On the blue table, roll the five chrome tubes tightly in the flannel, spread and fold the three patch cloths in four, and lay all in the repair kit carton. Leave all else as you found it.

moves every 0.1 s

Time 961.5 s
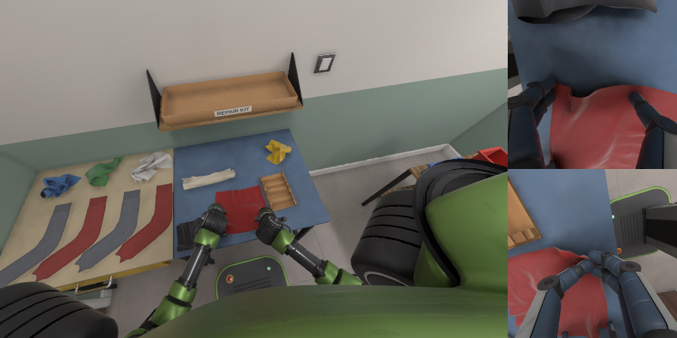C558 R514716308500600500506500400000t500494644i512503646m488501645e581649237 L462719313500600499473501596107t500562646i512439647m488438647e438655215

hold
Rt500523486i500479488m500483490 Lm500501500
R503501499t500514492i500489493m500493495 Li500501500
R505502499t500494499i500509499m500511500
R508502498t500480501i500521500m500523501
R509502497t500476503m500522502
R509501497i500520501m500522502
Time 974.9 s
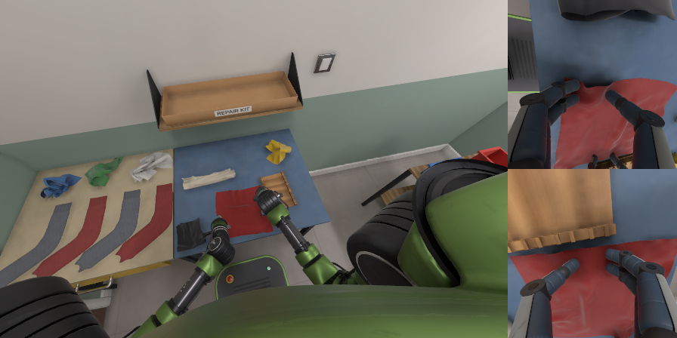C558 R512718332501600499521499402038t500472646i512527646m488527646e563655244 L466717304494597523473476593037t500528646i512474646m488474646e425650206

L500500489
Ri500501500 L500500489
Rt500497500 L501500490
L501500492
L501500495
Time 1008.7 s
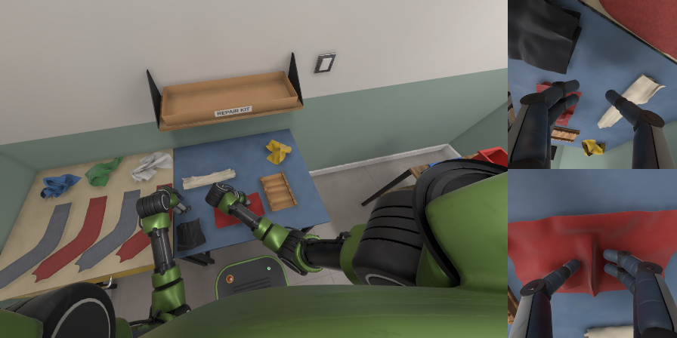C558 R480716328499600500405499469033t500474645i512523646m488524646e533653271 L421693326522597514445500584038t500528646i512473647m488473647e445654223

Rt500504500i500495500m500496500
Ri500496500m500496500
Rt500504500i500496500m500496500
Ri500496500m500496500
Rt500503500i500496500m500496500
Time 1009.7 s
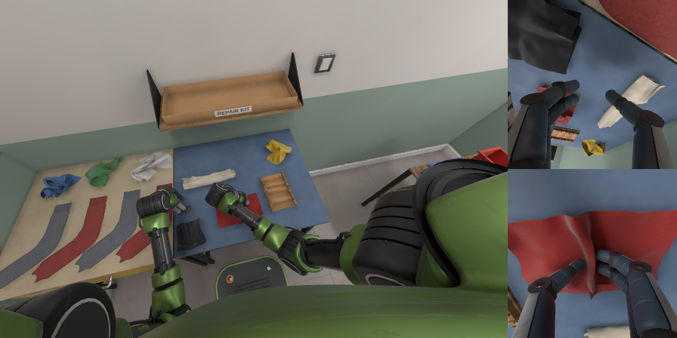C558 R481713325498600500405498469014t500482645i512513647m488513647e534649268 L422689324522597514445500584038t500528646i512473647m488473647e447650220

Rt500505500i500494500m500494500
Rt500505500i500494500m500494500
Rt500505500m500495500
Rt500505500i500494500m500494500
Rt500505500i500494500m500494500
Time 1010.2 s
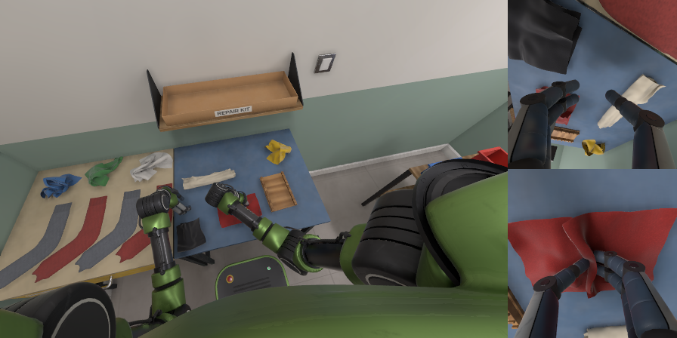C558 R481713325498600500405498469002t500488646i512507647m488506647e534649268 L422689324522597514445500584038t500528646i512473647m488473647e447651221

Rt500505500i500494500m500494500
Rt500506498i500495498m500495498
Rt500518491i500486493m500486493
Rt500527484i500478488m500478488
Rt500530482i500476486m500476486
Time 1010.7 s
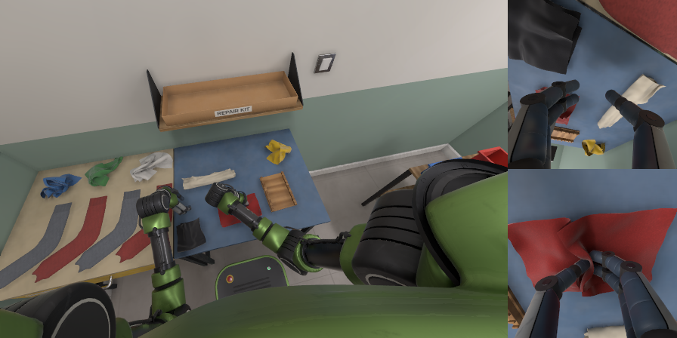C558 R480716328498600500405498470000t500489645i512504647m488504647e533653271 L421693327522597514445500584038t500528646i512473647m488473647e445654223

hold
Ri500477487
Rm500477487
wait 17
R501500499
R501498499
R501495499500500501500
R501491499500500503500
R501487499500500504500
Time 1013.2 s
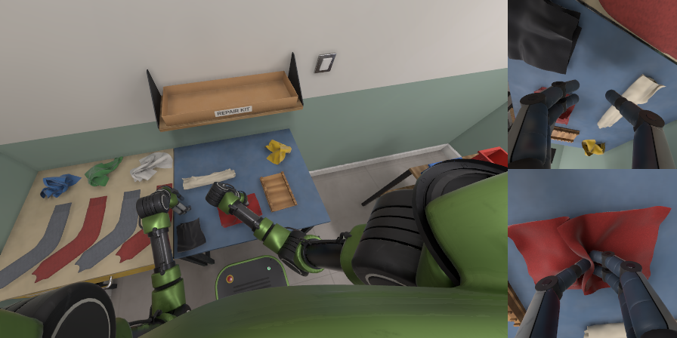C558 R481711325497600500405497469000t500490645i512504647m488503647e535649267 L422689323522597514445500584038t500528646i512473647m488473647e447650220

R502486499500500505500
R501485499500500506500
R501486499500500506500
hold
R501495500
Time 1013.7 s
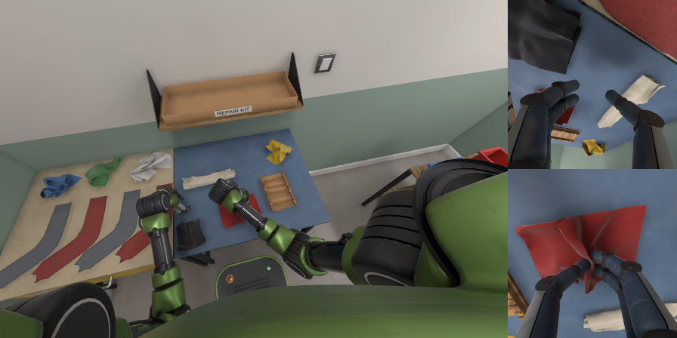C558 R480709327489599500405490469000t500490645i512504647m488503647e537653268 L421693326522597514445500584038t500528646i512473647m488473647e445654223

hold
hold
hold
R501497499500500501500
R501493499501500502500
R501488500501500504500
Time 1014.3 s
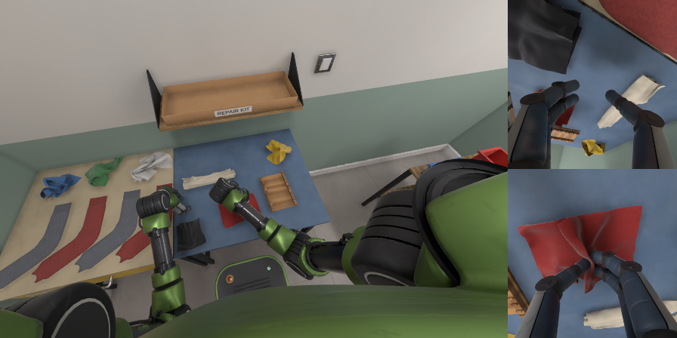C558 R480708327488599500405488469000t500490645i512504647m488503647e537654268 L421693326522597514445500584038t500528646i512473647m488473647e445654223

R501485501502499506500
R501481502502499508500
R501479502502499508500
R501478502502498508500
R501479503503497507500
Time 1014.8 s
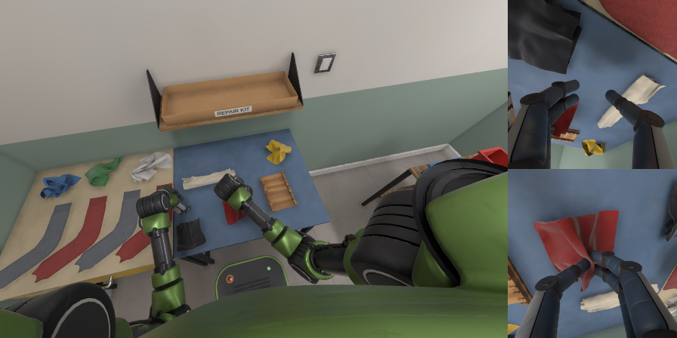C558 R480699329477597503408479467000t500490645i512504647m488503647e541654265 L421693326522597514445500584038t500528646i512473647m488473647e445654223

R500479504503496505500
R500479504504495504500
R500479505504495503500
R501479506505494503500
R502479509505493503500
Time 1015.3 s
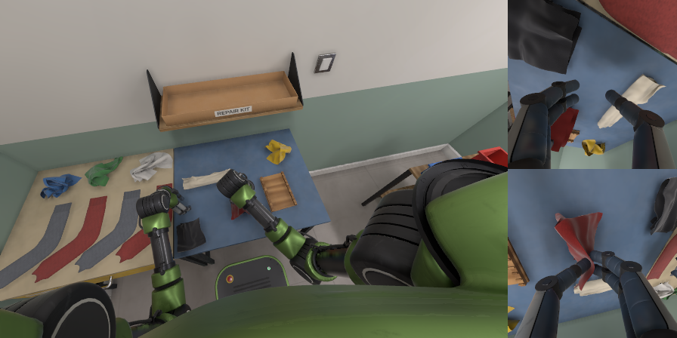C558 R480690331471595507412476459000t500490645i512504647m488503647e543654264 L421693326522597514445500584038t500528646i512473647m488473647e445654223

R502479510506492502500
R502482511507491500500
R503486511507489498500
R504489513507488496500
R506490514508487495500
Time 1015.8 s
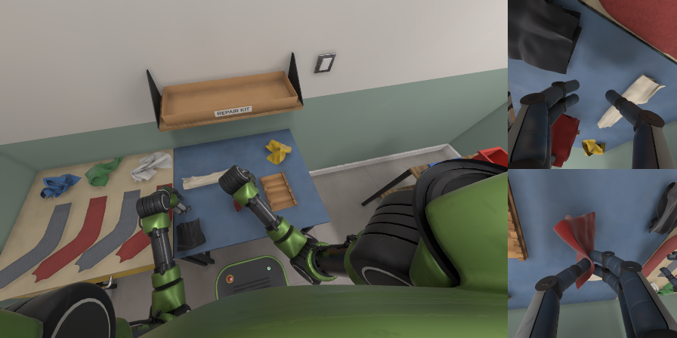C558 R481684336471595511419481445000t500490645i512504647m488503647e543654264 L421693326522597514445500584038t500528646i512473647m488473647e445654223

R507491516508487495500
R508491518508487495500
R509491520508488495500
R510492521508488495500
R510493521508488495500
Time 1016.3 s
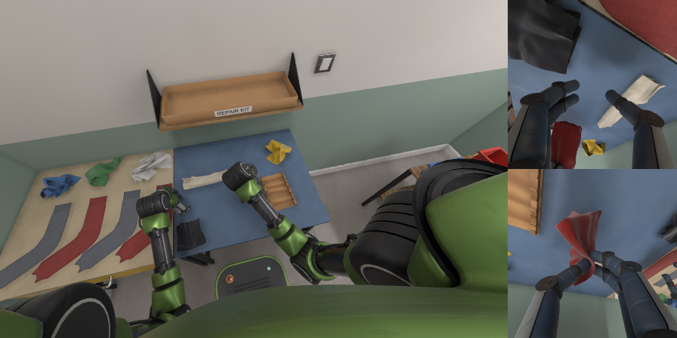C558 R484680345476596516430494429000t500491645i512504647m488503647e543654265 L421693326522597514445500584038t500528646i512473647m488473647e445654223

R510493522508487494500
R509494522508487494500
R509495523508487495500
R508497523508488495500
R507498523508488495500
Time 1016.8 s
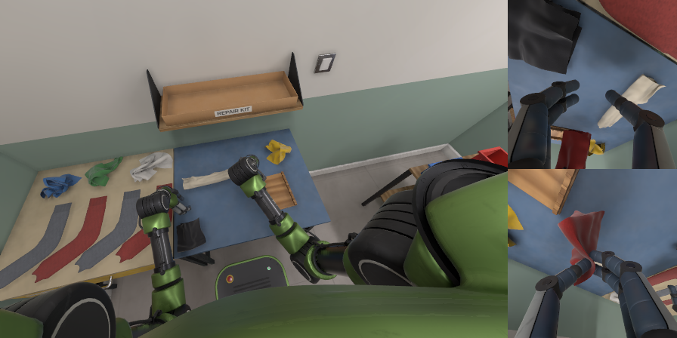C558 R489678356480595523447510416000t500491645i512504647m488503647e543654266 L421693326522597514445500584038t500528646i512473647m488473647e445654223

R506498524508488494500
R506499526507487494500
R506500528507487493500
R506500529507488493500
R505500530507488493500
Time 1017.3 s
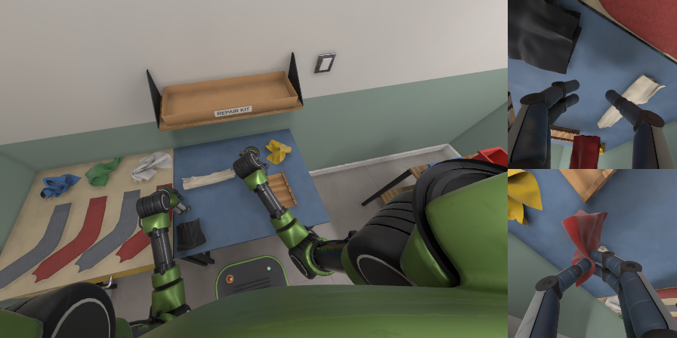C558 R491678367484594529464522409000t500491645i512504647m488503647e542654268 L421693326522597514445500584038t500528646i512473647m488473647e445654223

R505500531507488493500
R504500531507487493500
R504500531507488493500
R503501530507488493500t500527484
R502501530507488493500
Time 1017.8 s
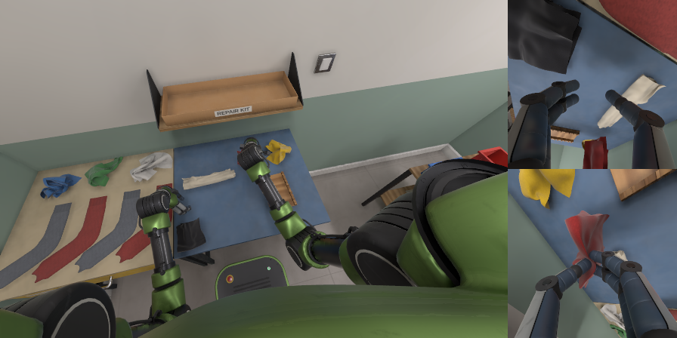C558 R493678381489593535484533407000t500491645i512504647m488503647e540653273 L421693326522597514445500584038t500528646i512473647m488473647e445654223

R501501529507487493500
R499501528507488494500
R498501530506489495500
R496503531505491496500
R495504534504493497500
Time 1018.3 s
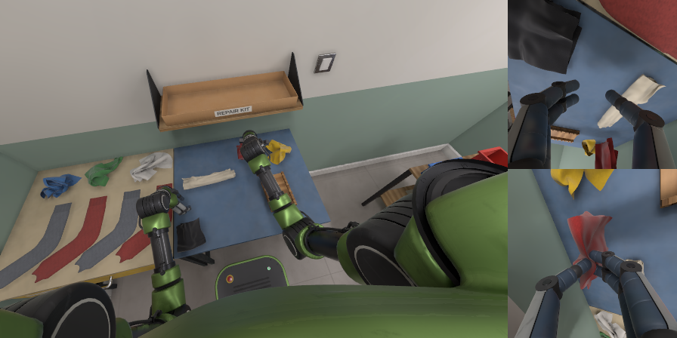C558 R492680396491590542505542410000t500491645i512504647m488503647e538651280 L421693326522597514445500584038t500528646i512473647m488473647e445654223

R495506534504494498500
R494507533504495498500
R495507530504495498500
R496506524503496499500
R497504517502497499500
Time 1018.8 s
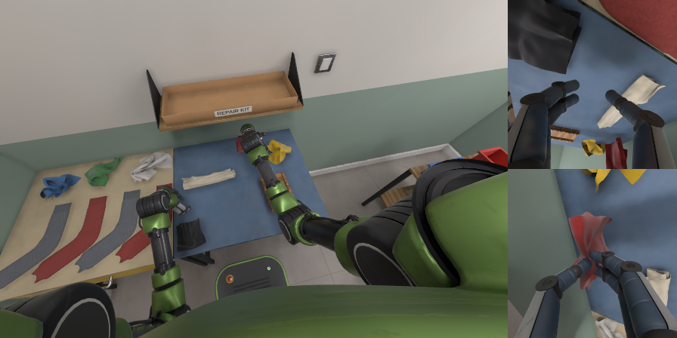C558 R490683409490589545512546412000t500491645i512504647m488503647e534648290 L421693326522597514445500584038t500528646i512473647m488473647e445654223

R498502509501498500500
hold
hold
hold
hold
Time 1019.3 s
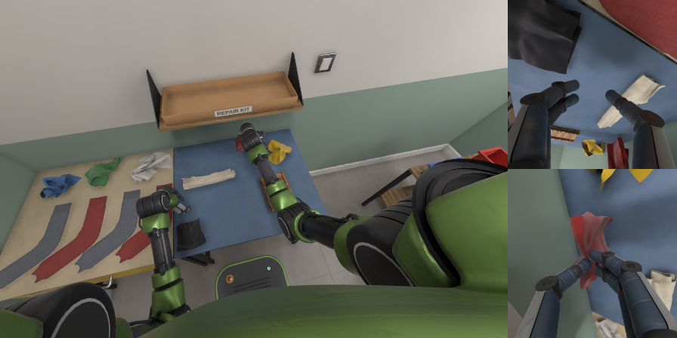C558 R489683412490588546514547413000t500491645i512504647m488503647e534647292 L421693326522597514445500584038t500528646i512473647m488473647e445654223

hold
hold
hold
hold
R501502498
R501504496
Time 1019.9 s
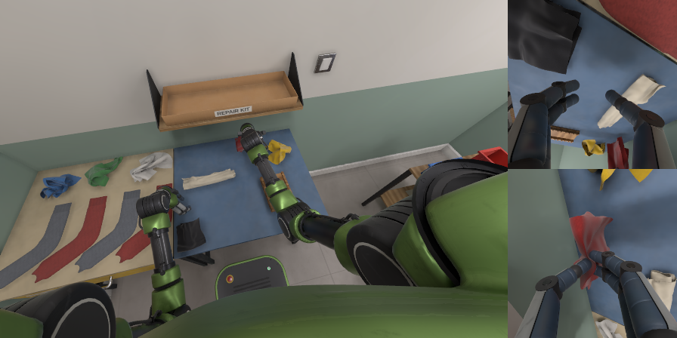C558 R489684412489588546514547413000t500491645i512504647m488503647e534647292 L421693326522597514445500584038t500528646i512473647m488473647e445654223

R502508493501499499500
R503510490
R504511487
R504511485500499500500
R504510483
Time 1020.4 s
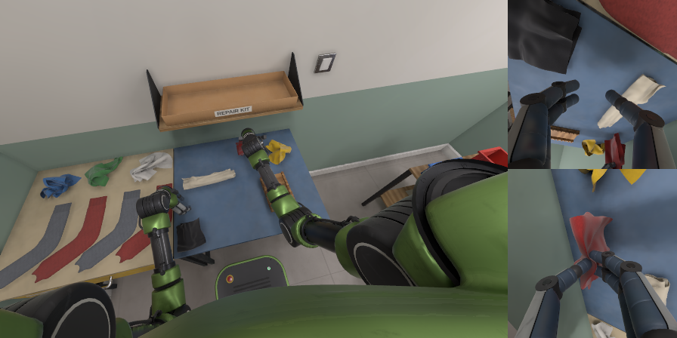C558 R490688408490588546515547413000t500491645i512504647m488503647e535649288 L421693326522597514445500584038t500528646i512473647m488473647e445654223

R504508482500499500500
R504507481500499499500
R504506481
R504506481500499499500
R505507481
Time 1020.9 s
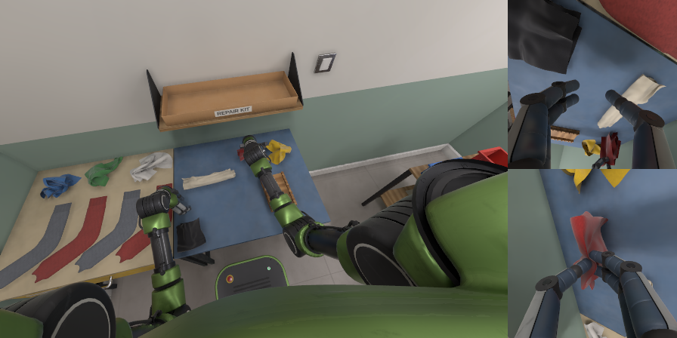C558 R492692400490588546517547413000t500491645i512504647m488503647e538651281 L421693326522597514445500584038t500528646i512473647m488473647e445654223

R505508481501499500500
R505509481
R504509482
R504511483501500500500
R504511484
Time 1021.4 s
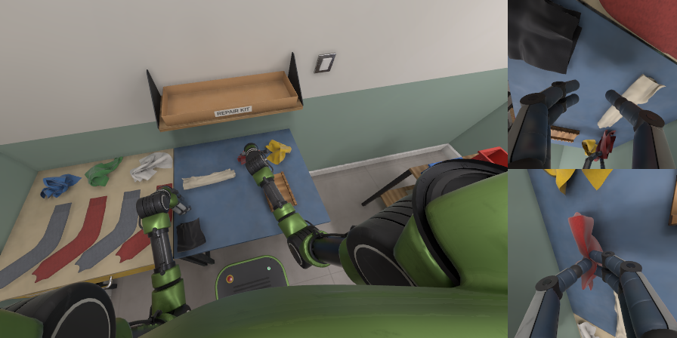C558 R493695393490588547518548414000t500491645i512504647m488503647e541653274 L421693326522597514445500584038t500528646i512473647m488473647e445654223

R504513484501500500500
R504513485
R504514485501500501500
R504514486
R503515486501500500500
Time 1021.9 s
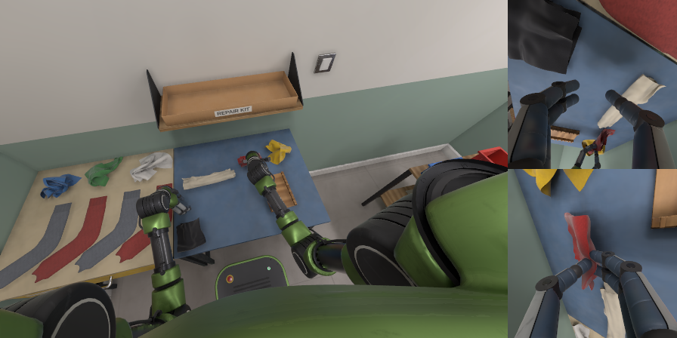C558 R495702386489587548517549415000t500491645i512504647m488503647e544654268 L421693326522597514445500584038t500528646i512473647m488473647e445654223

R503515488501500500500
R503516488
R503517489
R502517489
R502516491
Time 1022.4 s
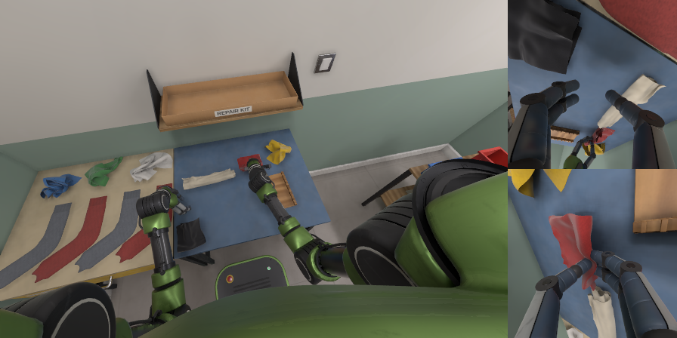C558 R496709381489587549517550415000t500491645i512504647m488503647e546655264 L421693326522597514445500584038t500528646i512473647m488473647e445654223

R502515492
R502513494
R501509495
R500505497
hold
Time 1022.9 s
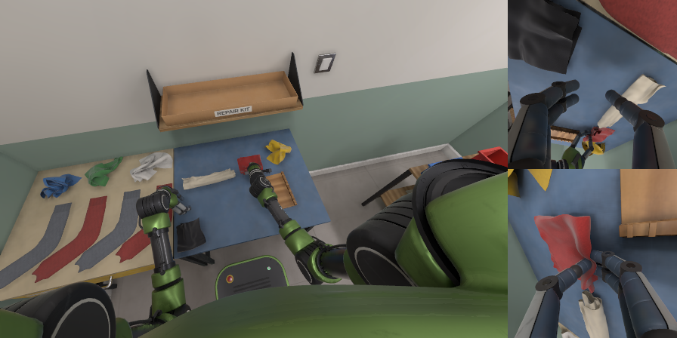C558 R497714379489587549517550415000t500491645i512504647m488503647e546655263 L421693326522597514445500584038t500528646i512473647m488473647e445654223

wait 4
R501499499
hold
R501499499
hold
hold
R501500498t500524486i500480489m500481489
R501501497t500510494i500494495m500495495
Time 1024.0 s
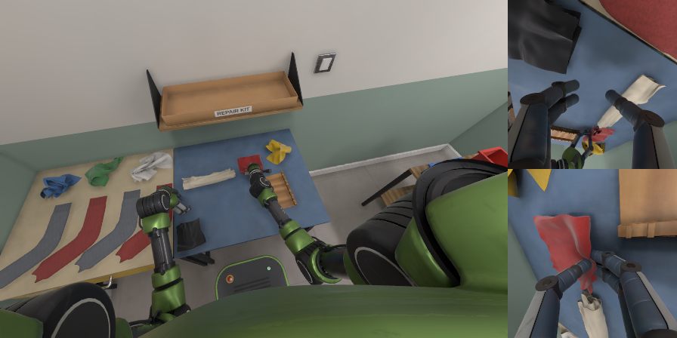C558 R497715378489587548517550415000t500491645i512504647m488503647e547655263 L421693326522597514445500584038t500528646i512473647m488473647e445654223

R501501496t500494500i500510499m500511499
R501501495t500488501i500515500m500516500
R502500494t500485502i500516500m500518501
R502499493t500490502i500511501m500511502
R502498492t500497500i500504500
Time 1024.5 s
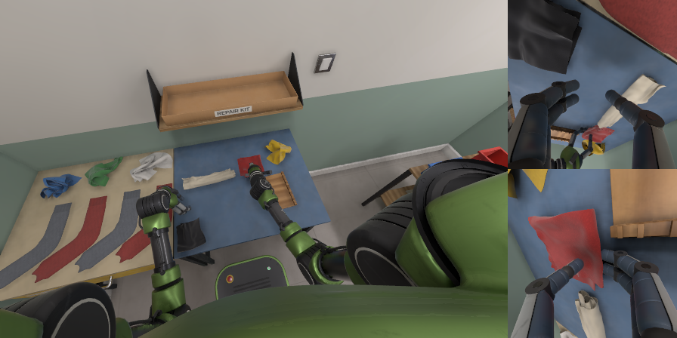C558 R497715376489587549517550415025t500478646i512520646m488520646e547655261 L421693326522597514445500584038t500528646i512473647m488473647e445654223

R502499491m500501500
R503498491t500501500
R503497491m500501500
R502493492
R501490494
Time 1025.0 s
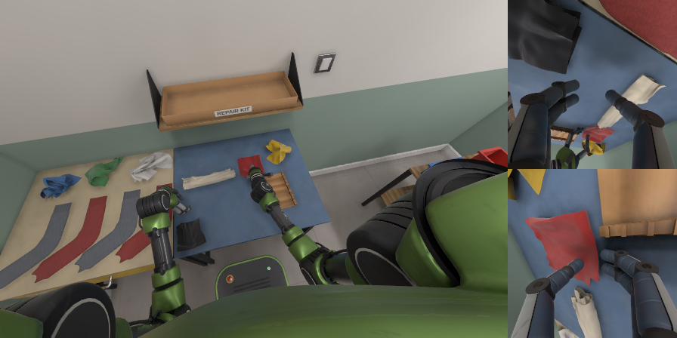C558 R498714373489587549517550415024t500479646i512520646m488520646e549655258 L421693326522597514445500584038t500528646i512473647m488473647e445654223

R501484497
R500480499
R500477502
R499477504
R499482505
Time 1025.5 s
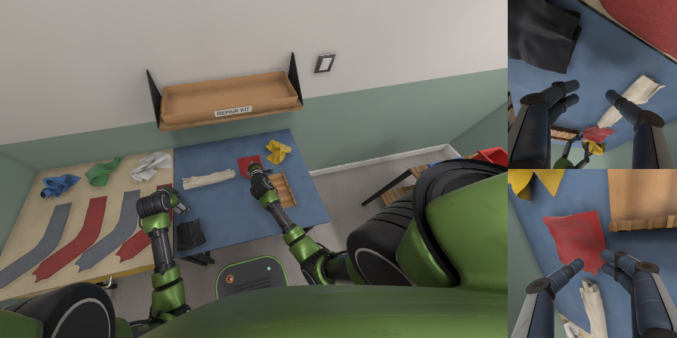C558 R498705374489587549517550415024t500479646i512520646m488520647e550655257 L421693326522597514445500584038t500528646i512473647m488473647e445654223

R499487504
hold
hold
hold
hold
R506495501499501500500t500493500i500507500m500507500
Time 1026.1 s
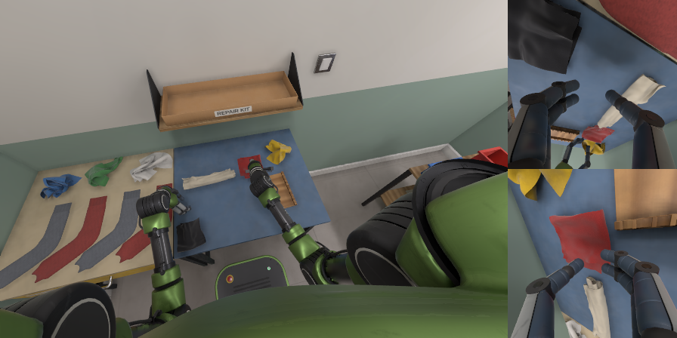C558 R498703374489587548517550415025t500479646i512520646m488521647e549655258 L421693326522597514445500584038t500528646i512473647m488473647e445654223

R512491504497503501500
R521486510494505501500
R527483514492506501500m500502500
R533481519490507501500
R537482523489508501500
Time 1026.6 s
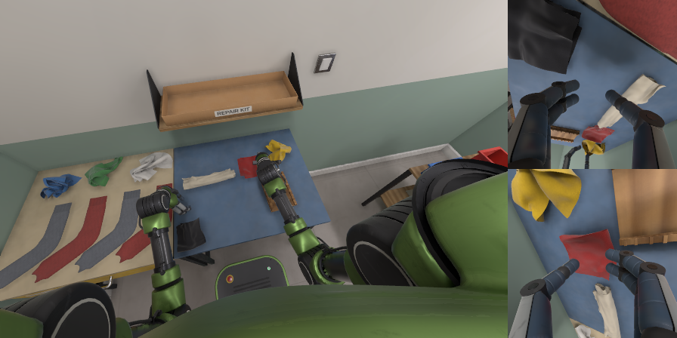C558 R508697380491591540509541409038t500472646i512527646m488527647e548655261 L421693326522597514445500584038t500528646i512473647m488473647e445654223

R538485526489509501500
R539488528490509501500
R538491529491508501500
R538493531492508500500
R536494533492508500500
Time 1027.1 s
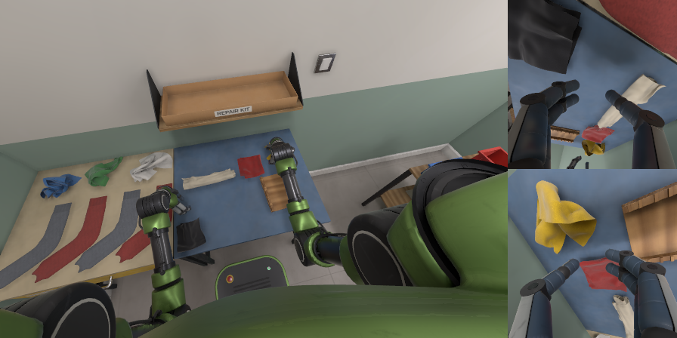C558 R525693392494596527497527404038t500472646i512527646m488527647e546653275 L421693326522597514445500584038t500528646i512473647m488473647e445654223

R535495534493507499500
R532496534493506500500
R530497531494506499500
R524497526495505500500
R517498519497504500500
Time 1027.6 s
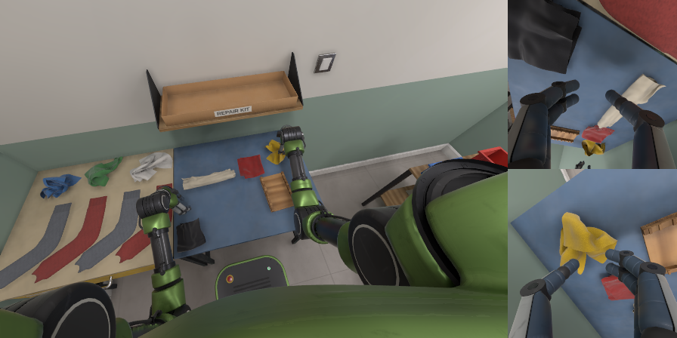C558 R538692406496598518488517402038t500472646i512527646m488527647e546648292 L421693326522597514445500584038t500528646i512473647m488473647e445654222

R510498510
hold
hold
R500499499
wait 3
R499499499
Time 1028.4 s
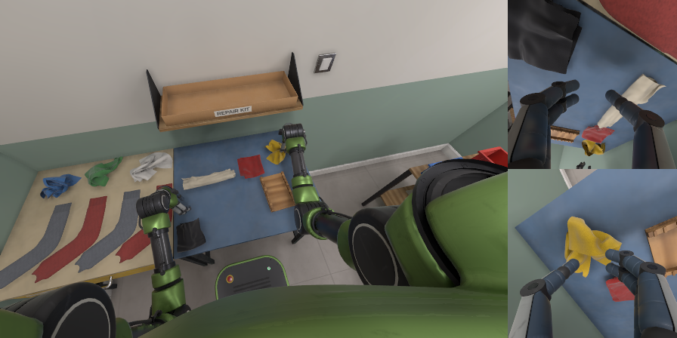C558 R540691408496598517487517402038t500472646i512527646m488527647e546647295 L421693326522597514445500584038t500528646i512473647m488473647e445654223

R498499499 B500499500
R497499498 B500497500
R496499498 B500495500
R494500498 B500494500
R492500497 L501499499 B500492500
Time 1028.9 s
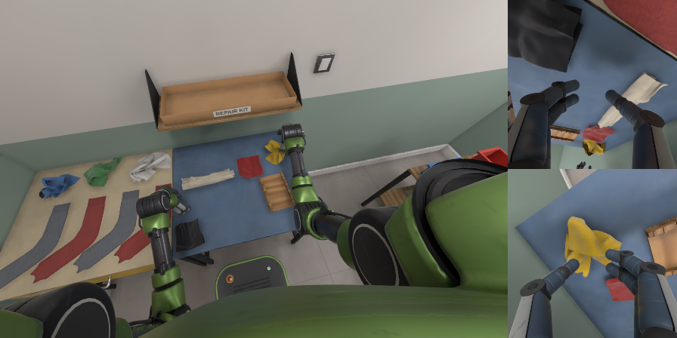C558 R539691408496598517487517402038t500472646i512527646m488527647e547647295 L421693326522597514445500584038t500528646i512473647m488473647e446654223

R490499497 B500491500
R488499496 B500490500
R487499496 B500489500
R486499495 B500487500
R485499495 B500486500
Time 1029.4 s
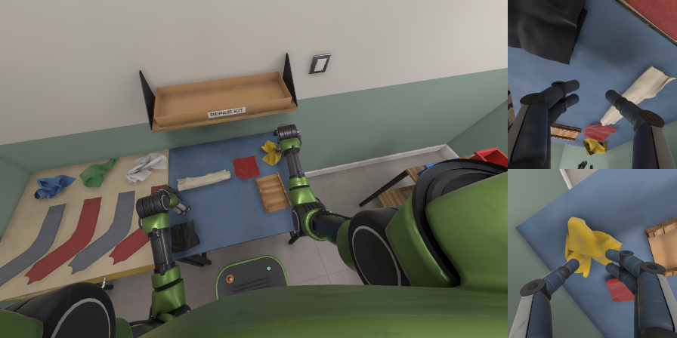C558 R534695405496598517487517402038t500472646i512527646m488527647e546652293 L422697325522597514446500584038t500528646i512473647m488473647e446658222

R483499495 B500486500
R483500495 B500485500
R481499495 B500484500
R481499495 B500484500
R481499495 B500484500
